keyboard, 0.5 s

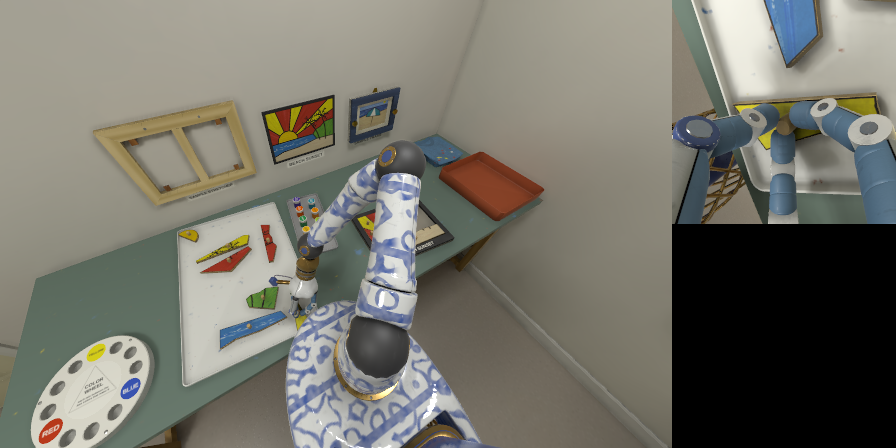R -121 768 259, -20 88 -43, 38 47 79, 9, tips 0 -12 147, 13 6 146, -10 5 146. Base. Head -29 51. Camera 800, 0 78 63, 100 0 0

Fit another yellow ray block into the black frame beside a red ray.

> r12 x9 thumb 0 2 -1 index -3 -2 -1 middle 3 -2 -1
